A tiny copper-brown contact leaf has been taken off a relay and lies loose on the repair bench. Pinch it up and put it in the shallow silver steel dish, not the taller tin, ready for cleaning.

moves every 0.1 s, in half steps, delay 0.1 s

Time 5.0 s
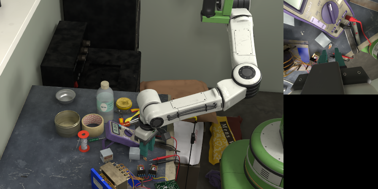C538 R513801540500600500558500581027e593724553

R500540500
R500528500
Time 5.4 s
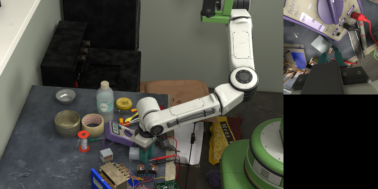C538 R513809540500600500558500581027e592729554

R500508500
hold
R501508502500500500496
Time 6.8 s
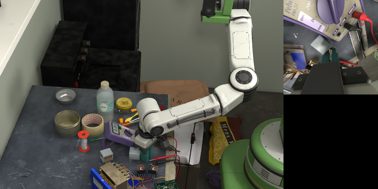C538 R513809540500600500558500581011e592729554

hold
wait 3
R501496502e500490496
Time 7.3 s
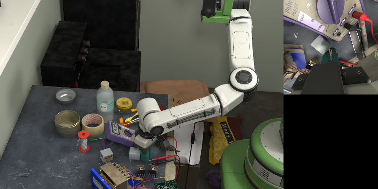C538 R513809540500600500558500581010e592729554

R501482502
R500460500
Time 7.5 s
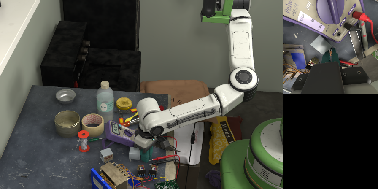C538 R513809540500600500558500581010e592729554

R498440501
R494420501
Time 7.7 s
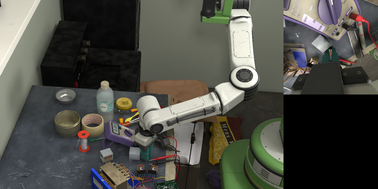C538 R513805540500600500558500581010e592726553

R486404504
R471400509e481446487
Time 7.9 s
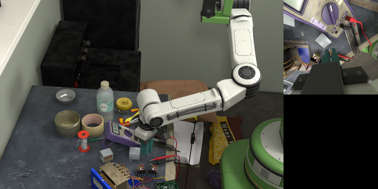C538 R512797540500600500558500581010e593723552

R452408516502498499500e457448489
R429426523502496499500e436458495
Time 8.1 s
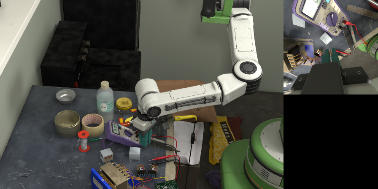C538 R510787541500600499558500581010e591717551

R413446526500496500500e417470502
R401468529500496500500e403484510
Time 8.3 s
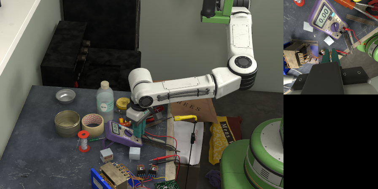C538 R503779543500600500557500582010e585712550

R396486532500496500500e398494519
R395496534e397498526
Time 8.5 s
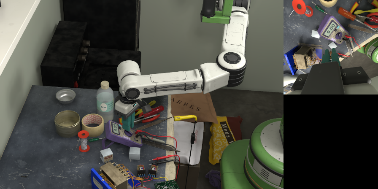C538 R493775546500600500556500583010e575710551

R396498538498496501500e398498533
R399500543499496503500e403498537
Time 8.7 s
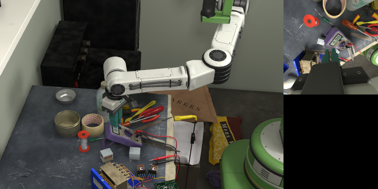C538 R481774550500600500555499583010e564710554

R400500550499496503500e408496544
R406500558499496503500
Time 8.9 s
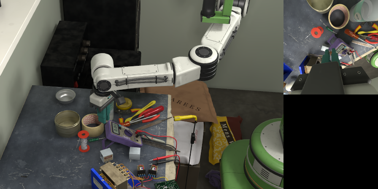C538 R470774555500600500554500584010e553710558

R413500568499496503500
R421502577499496503500
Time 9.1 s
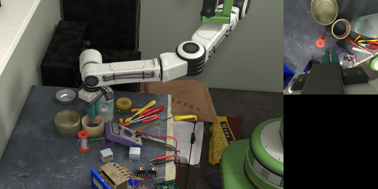C538 R460774561499600500553500585010e543710563

R427500583499496503500
R436498590499496503500
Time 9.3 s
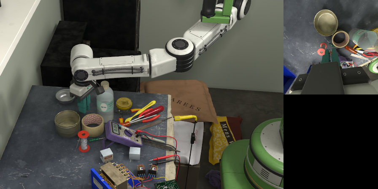C538 R452774569499600500551500586010e535710569

R445500595499496503500e443494549
R452500600499496503500
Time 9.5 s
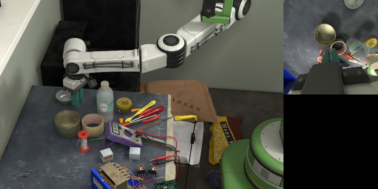C538 R445774578498600500550501587010e528710574

R458498602499496503500
R463502604501496502500
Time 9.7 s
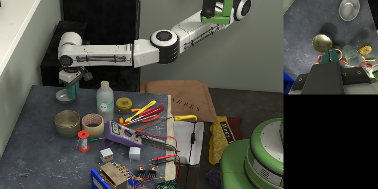C538 R440774588497600499549502587010e523709580

R465510603501496502500
R465524599
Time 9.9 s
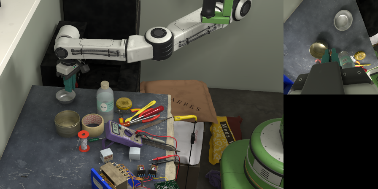C538 R436774599497600499547502588010e519710585

R466540591500498500500e460516570
R474558572e466522565
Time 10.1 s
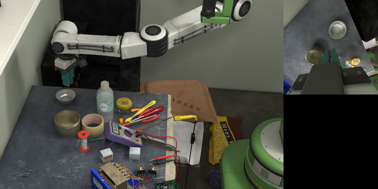C538 R432776610496600500547502589010e514711591

R482568551
R490566527
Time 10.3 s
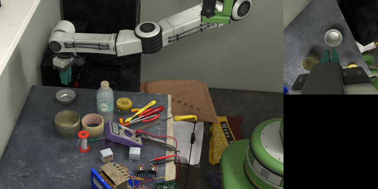C538 R429782618497600500546502589010e510713599

R494556516
R498540505
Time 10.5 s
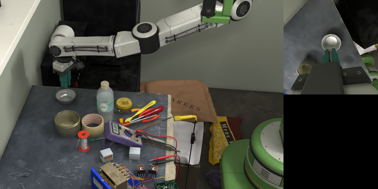C538 R428790622497600500546502589010e509717604

R499528503
R500514500
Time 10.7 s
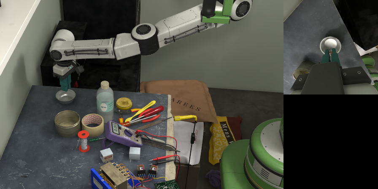C538 R427794622497600500546502589010e508720606

hold
hold
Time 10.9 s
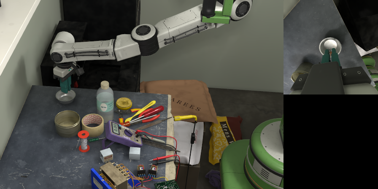C538 R427796623497600500546502589010e508721607

R500500500
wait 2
R500498500
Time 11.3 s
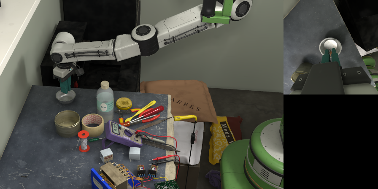C538 R427796622497600500546502589010e508721607

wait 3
R500510500
R500522500
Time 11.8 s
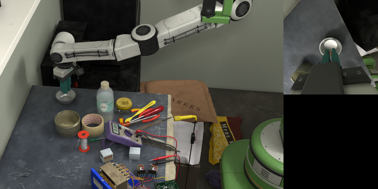C538 R427797622497600500546502589010e508721607

R500534500
R500538500
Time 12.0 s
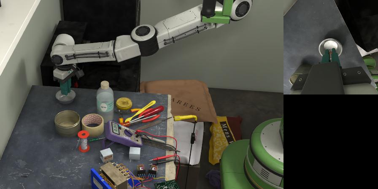C538 R427800622497600500546502589010e508722608

R501534502
R500526500
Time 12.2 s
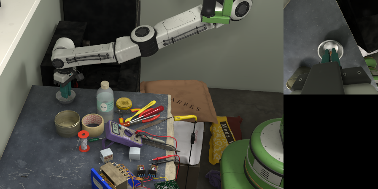C538 R427804623497600500546502589010e508724610

R500518500
R498514501
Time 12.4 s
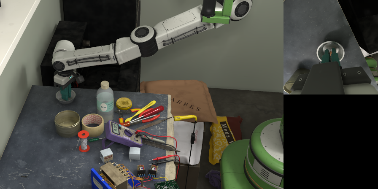C538 R427806622497600500546502589010e508725611

R500506500
R500502500
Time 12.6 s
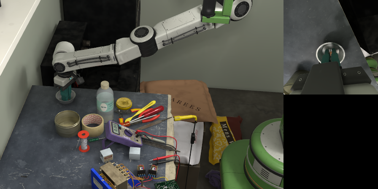C538 R427808623497600500546502589010e508726613

hold
hold
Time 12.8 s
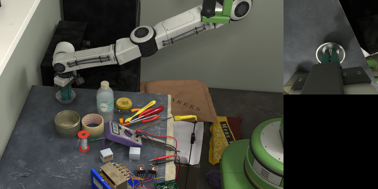C538 R427808622497600500546502589010e508726613

R500498500500500500510
hold
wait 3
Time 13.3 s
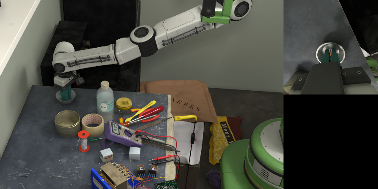C538 R427808622497600500546502589010e508726613

hold
hold
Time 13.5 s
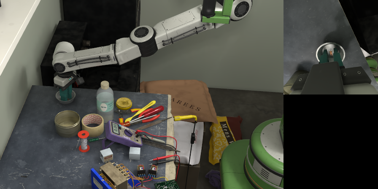C538 R427808622497600500546502589020e508726613

R500488500
R503474501
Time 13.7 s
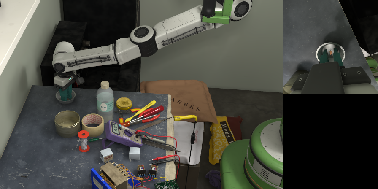C538 R427807623497600500546502589020e508726613

R502456499
R502444499500500500519
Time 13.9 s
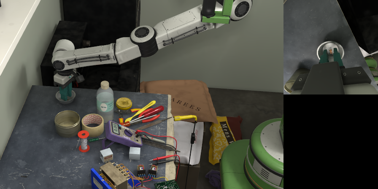C538 R427804622497600500546502589020e508725611

R503428501e502460466
R504422500500500500540
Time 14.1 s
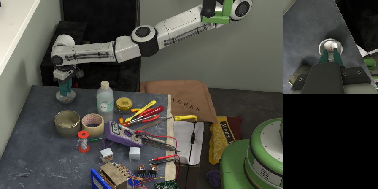C538 R427798622496600500546502589020e508723608

R504428500500500500540
R503440501500500500535
